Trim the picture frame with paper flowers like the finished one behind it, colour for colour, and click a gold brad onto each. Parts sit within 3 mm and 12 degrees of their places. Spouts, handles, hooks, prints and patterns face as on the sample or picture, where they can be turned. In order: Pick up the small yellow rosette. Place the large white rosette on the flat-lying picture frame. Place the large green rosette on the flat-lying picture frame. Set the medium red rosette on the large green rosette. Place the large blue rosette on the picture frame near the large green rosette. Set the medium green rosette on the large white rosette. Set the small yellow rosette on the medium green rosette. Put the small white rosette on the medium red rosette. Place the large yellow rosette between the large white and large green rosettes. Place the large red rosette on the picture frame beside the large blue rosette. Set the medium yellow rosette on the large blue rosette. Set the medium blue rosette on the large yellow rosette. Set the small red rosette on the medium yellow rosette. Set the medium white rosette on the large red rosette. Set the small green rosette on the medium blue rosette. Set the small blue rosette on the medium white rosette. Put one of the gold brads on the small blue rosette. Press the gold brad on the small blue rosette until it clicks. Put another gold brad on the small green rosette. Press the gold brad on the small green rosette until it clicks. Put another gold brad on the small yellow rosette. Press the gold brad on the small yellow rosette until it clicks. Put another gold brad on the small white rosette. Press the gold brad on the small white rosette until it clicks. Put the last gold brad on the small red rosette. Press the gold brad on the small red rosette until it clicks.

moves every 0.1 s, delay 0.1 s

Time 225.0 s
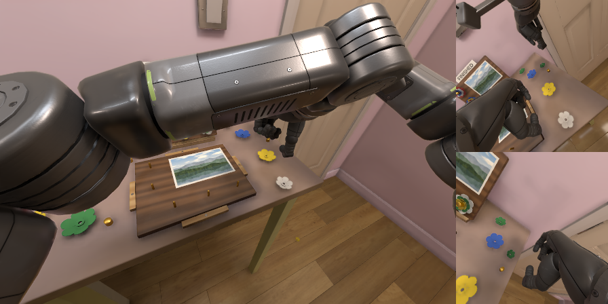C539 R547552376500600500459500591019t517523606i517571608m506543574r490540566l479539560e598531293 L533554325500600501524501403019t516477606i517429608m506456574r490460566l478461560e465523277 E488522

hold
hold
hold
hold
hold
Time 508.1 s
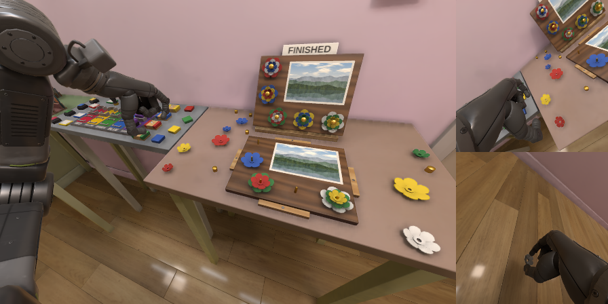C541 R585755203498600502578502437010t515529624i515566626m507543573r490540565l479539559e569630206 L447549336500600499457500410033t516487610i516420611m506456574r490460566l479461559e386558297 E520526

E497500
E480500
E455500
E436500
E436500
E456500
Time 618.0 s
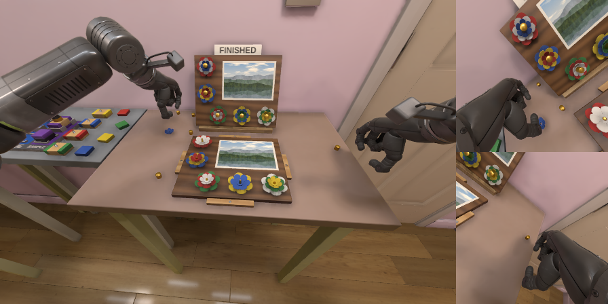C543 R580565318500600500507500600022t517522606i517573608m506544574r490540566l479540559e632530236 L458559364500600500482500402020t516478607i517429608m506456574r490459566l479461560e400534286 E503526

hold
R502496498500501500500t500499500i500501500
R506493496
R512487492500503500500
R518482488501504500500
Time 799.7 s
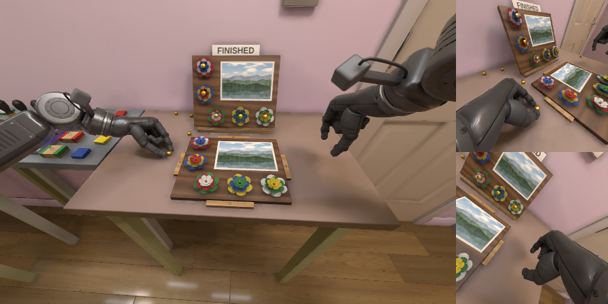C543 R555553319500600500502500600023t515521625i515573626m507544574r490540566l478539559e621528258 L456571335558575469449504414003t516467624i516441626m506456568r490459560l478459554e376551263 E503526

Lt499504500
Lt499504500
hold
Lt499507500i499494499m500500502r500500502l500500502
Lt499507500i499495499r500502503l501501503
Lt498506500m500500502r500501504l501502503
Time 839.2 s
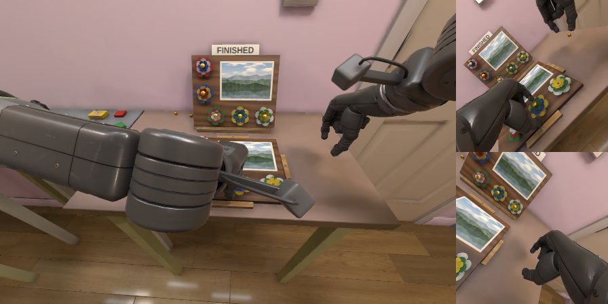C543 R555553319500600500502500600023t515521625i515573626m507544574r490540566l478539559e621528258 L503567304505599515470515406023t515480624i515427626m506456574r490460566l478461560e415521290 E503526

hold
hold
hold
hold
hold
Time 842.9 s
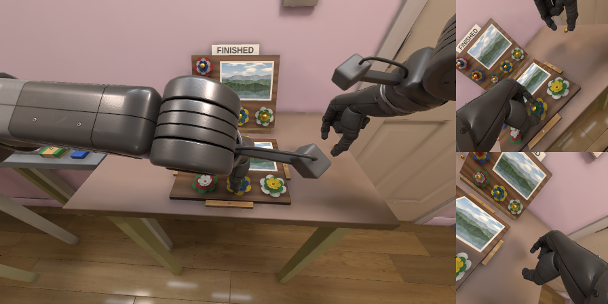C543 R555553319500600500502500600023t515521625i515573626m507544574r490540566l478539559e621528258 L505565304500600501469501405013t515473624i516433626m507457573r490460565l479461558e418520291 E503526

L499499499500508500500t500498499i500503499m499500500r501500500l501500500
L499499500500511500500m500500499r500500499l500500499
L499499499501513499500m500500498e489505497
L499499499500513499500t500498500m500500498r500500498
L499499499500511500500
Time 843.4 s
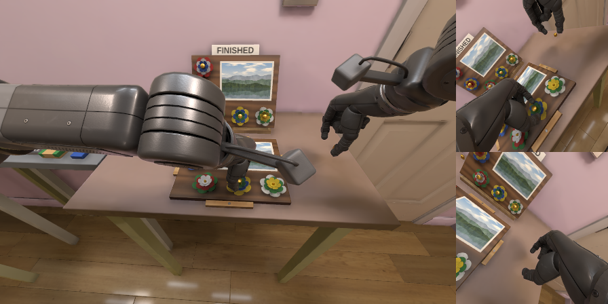C543 R555553319500600500502500600023t515521625i515573626m507544574r490540566l478539559e621528258 L505565305501600501452501412012t515473624i516434625m506457572r490460564l478461557e414522290 E503526

L500500499500506500500r500499499l501499499
Lm500500499
hold
hold
L499499499500497500500
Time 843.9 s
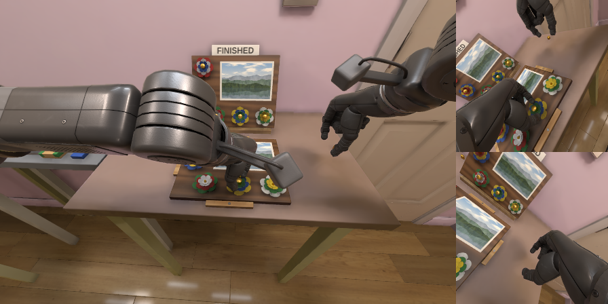C543 R555553319500600500502500600023t515521625i515573626m507544574r490540566l478539559e621528258 L505565305501600501447501415013t515473624i516434625m506457570r490459563l479460557e413523290 E503526

L498499499500495500500
L499500499500496500500
L499500499
Lt500499500i500501500m500500501l500500501
Lt500501500i499499500m500500502r500500502
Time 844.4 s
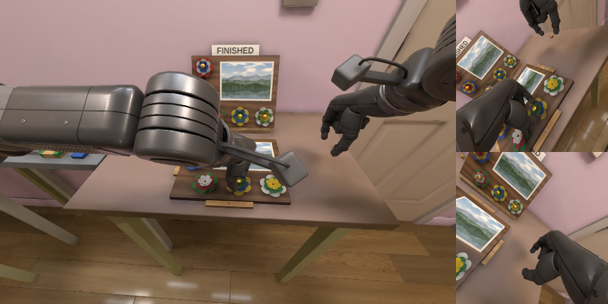C543 R555553319500600500502500600023t515521625i515573626m507544574r490540566l478539559e621528258 L505565305500600501452501413013t515473624i515434625m506457570r490459563l479460557e414523290 E503526

Lt500503500i499497500r500501503l500501503
Lm500500502r500501503
Li500498500m500500502
Lm500500502
L499498499
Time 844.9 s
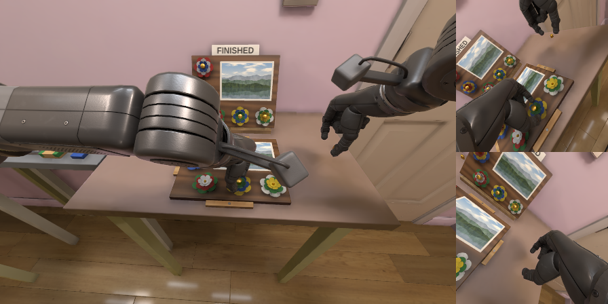C543 R555553319500600500502500600023t515521625i515573626m507544574r490540566l478539559e621528258 L505565305500600501452501413017t515476624i515430625m506457574r490460566l479461560e414523290 E503526

L499497499
L499494499
L498492500t500503500i500497500
L491489503500498500500t500509500i500492500
L482489507500497500500t500514500i500487500
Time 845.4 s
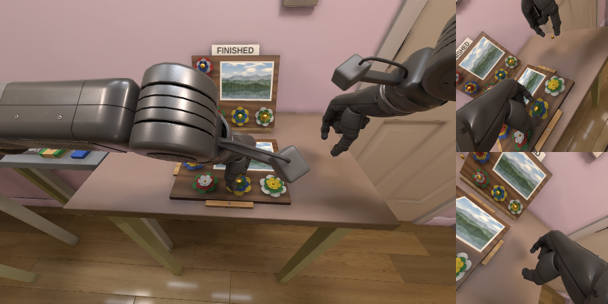C543 R555553319500600500502500600023t515521625i515573626m507544574r490540566l478539559e621528258 L504563305500600501452501412022t515479624i515427625m506457574r490460566l479461560e413522289 E503526

L471492512500496500500t500517500i500484500
L462496516499495500500t500513500i500487500
L456498520499494500500e464509482
L454498523499494500500
L455498526499494501500
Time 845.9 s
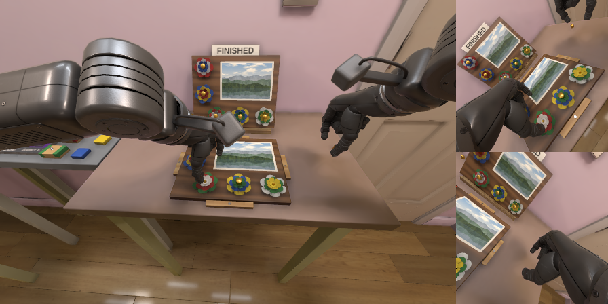C543 R555553319500600500502500600023t515521625i515573626m507544574r490540566l478539559e621528258 L485561314501600499461500408048t515496624i515410625m506457574r490460566l479461560e397525281 E503526

L457500529499494501500
L461500533500494500500
L463499536500493500500
L466498539499493501500e493504495
L470499541499494501500e499500499
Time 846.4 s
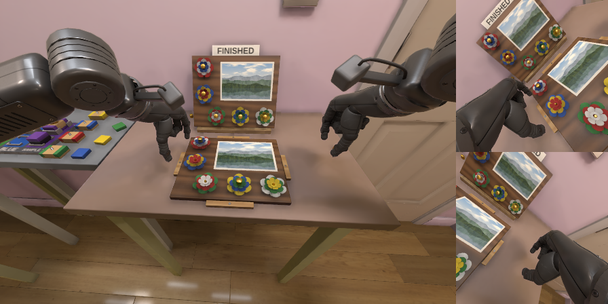C543 R555553319500600500502500600023t515521625i515573626m507544574r490540566l478539559e621528258 L465561332500600497471497404048t515497624i515410625m506457574r490460566l479461560e389530276 E503526

L474499544500494501500e505501505
L478499546500493501500
L482499548500493500500
L485498548500494500500
L487499546500494500500
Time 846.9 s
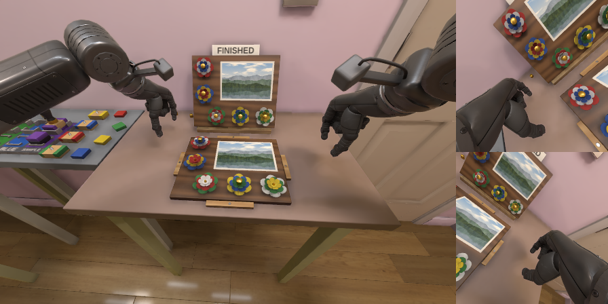C543 R555553319500600500502500600023t515521625i515573626m507544574r490540566l478539559e621528257 L454561356500600495482495402048t515497624i515410625m506457574r490460566l479461560e394531281 E503526

L490500542500494501500
L492501535500495501500e523498514
L494502528501496500500e519498511
L497503518
L499504509501499500500
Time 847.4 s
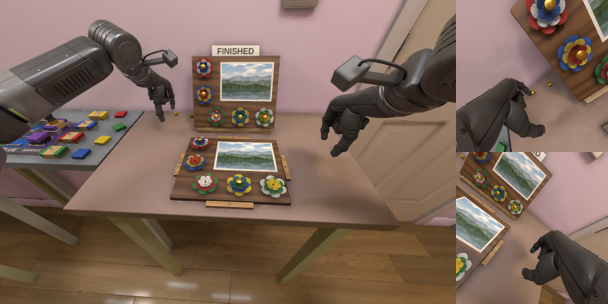C543 R555553319500600500502500600023t515521625i515573626m507544574r490540566l478539559e621528257 L449563374500600495490495401048t515497624i515410625m506457574r490460566l479461560e404531287 E503526

L499502503
hold
L500499499
hold
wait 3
L501498498
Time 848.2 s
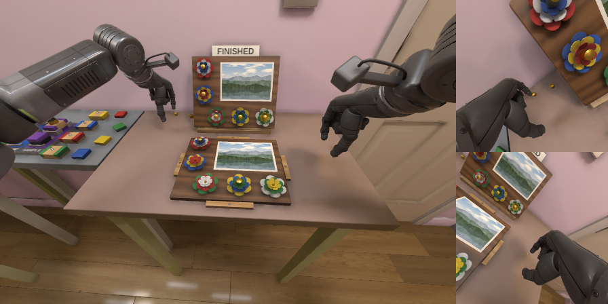C543 R555553319500600500502500600023t515521625i515573626m507544574r490540566l478539559e621528257 L449564375500600495490495401048t515497624i515410625m506457574r490460566l479461560e405532288 E503526

hold
hold
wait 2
Lt500502500i501498500m500500504
Lt500506500i504492500m499495522
Lt500512500i506488500m498473543
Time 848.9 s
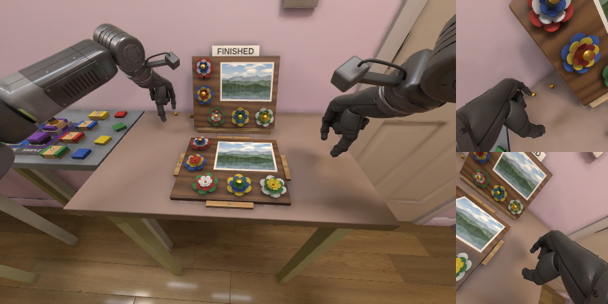C543 R555553319500600500502500600023t515521625i515573626m507544574r490540566l478539559e621528257 L450563375500600495490495401052t515499624i516407626m506457582r490460566l479461560e405531288 E503526

Lt500513499i506488499m500448544
Li505493498m501445526
Lm502466507
Lm501484500
hold
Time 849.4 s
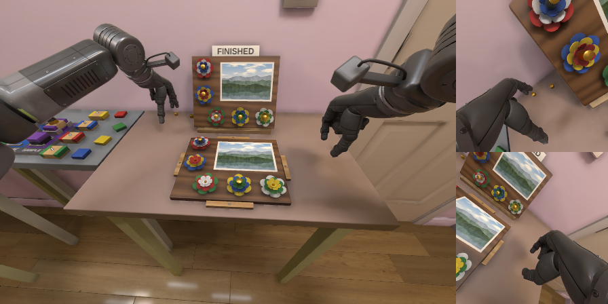C543 R555553319500600500502500600023t515521625i515573626m507544574r490540566l478539559e621528257 L450564375500600495490495401096t515511623i523398625m506397625r490460566l479461560e405531288 E503526

Lm500496500
hold
L500499500t500494501i501500500m500502500
L500501503t500491501i500506500m500509500
L500503506i500507500m500512500
L500504507t500495500i500501499m500504500
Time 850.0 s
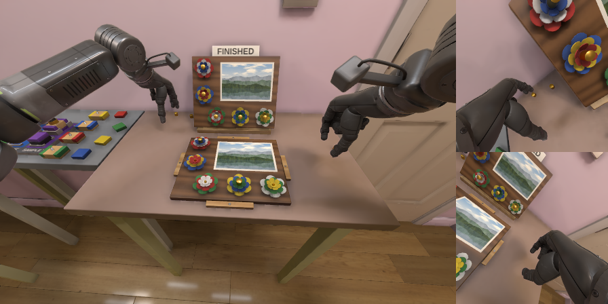C543 R555553319500600500502500600023t515521625i515573626m507544574r490540566l478539559e621528258 L450564376500600495490495401085t515503624i523405626m506402625r490460566l479461560e406532289 E503526

L500504507t500497500i500501499m500504500
L499505506t500496501i500499500m500501500r500500499l500500499
L499507504t500499500i500501500r500499500l501500500
L500509501i500501500m500501500r499500500
L500510500r500500501
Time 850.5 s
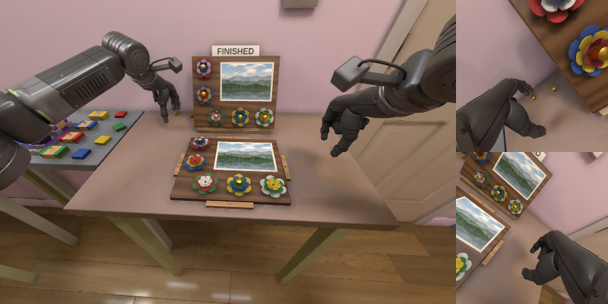C543 R555553319500600500502500600023t515521625i515573626m507544574r490540566l478539559e621528257 L450568379500600495490495401080t515500624i523405626m506405625r490460566l479461559e408534290 E503526

L500508499
L500505499
L500502497
L499500495
L499499491
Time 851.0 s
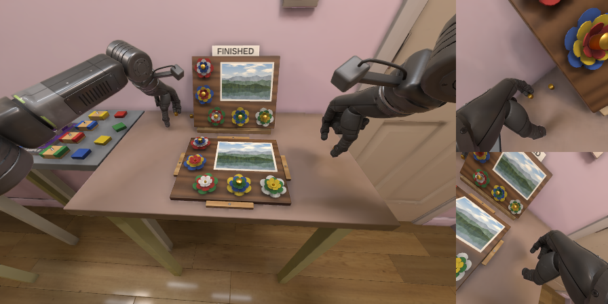C543 R555553319500600500502500600023t515521625i515573626m507544574r490540566l478539559e621528257 L450571379500600495490495401080t515500624i523406625m506405625r490460566l479461560e407535290 E503526

L498499488
L498498485
L498498483
L498499483
L498499486
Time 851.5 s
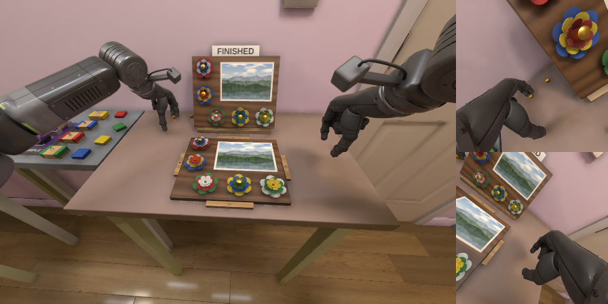C543 R555553319500600500502500600023t515521625i515573626m507544574r490540566l478539559e621528257 L449571371500600496490496401080t515500624i523406625m506405625r490460566l479461560e400536286 E503526

L499499490
L500498494e498496498
L500496497
L500492500
L500489500
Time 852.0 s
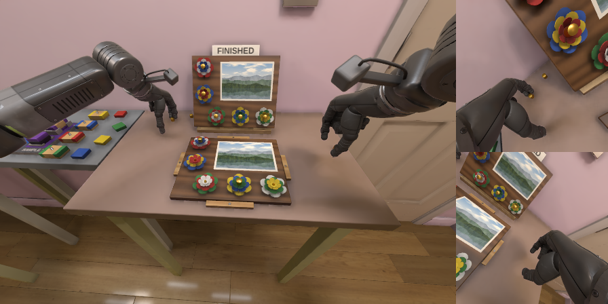C543 R555553319500600500502500600023t515521625i515573626m507544574r490540566l478539559e621528257 L448570369500600495490495401080t515500624i523406625m506405625r490460566l479461560e399534285 E503526

L501487500
L501490500500501500500
L502494500500503500500
L504496501500505500500
L506497503500508500500
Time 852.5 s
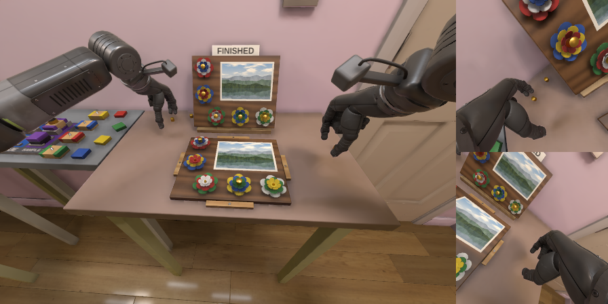C543 R555553319500600500502500600023t515521625i515573626m507544574r490540566l478539559e621528257 L450566370500600495486495401080t515500624i523406625m506405625r490460566l479461560e400533285 E503526

L509498505500512500500
L511499506500515500500
L513499507500517500500
L513498507500517500500
L513498506501517500500
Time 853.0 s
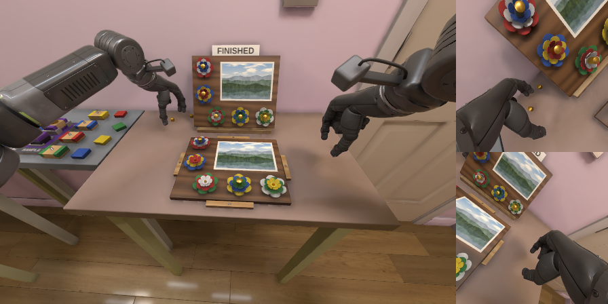C543 R555553319500600500502500600023t515521625i515573626m507544574r490540566l478539559e621528257 L455566373498600495464495407080t515500624i523406625m506405625r490460566l479461560e404534288 E503526

L512499506501516500500
L509500505500513500500
L508499504500510500500
L505499502500507500500
L503499501500504500500
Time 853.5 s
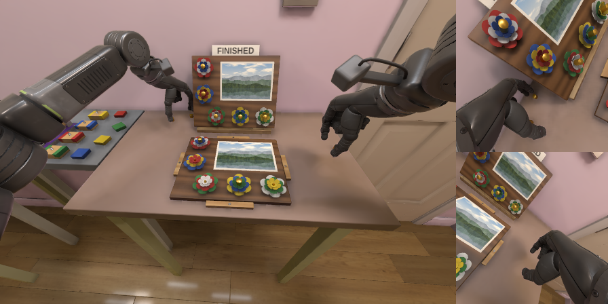C543 R555553319500600500502500600023t515521625i515573626m507544574r490540566l478539559e621528257 L460566376497600496442495419080t515500624i523406625m506405625r490460566l479461560e412536292 E503526

hold
hold
hold
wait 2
L499502498
L499505498
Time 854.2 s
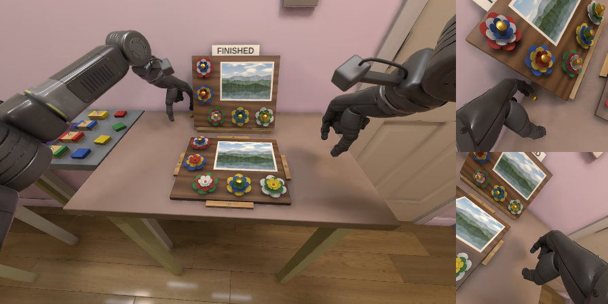C543 R555553319500600500502500600023t515521625i515573626m507544574r490540566l478539559e621528257 L460566376497600496441495419080t515500624i523406625m506405625r490460566l479461560e413536293 E503526

L499508498
L500509499
L500508499e499502499
L500505499
L499501498
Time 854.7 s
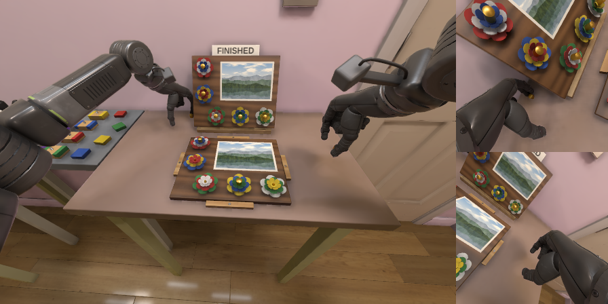C543 R555553319500600500502500600023t515521625i515573626m507544574r490540566l478539559e621528257 L460570376497600496441495419080t515500624i523406625m506405625r490460566l479461560e411537292 E503526

L498499496
L495499493
L494499490
L492499488
L491499487
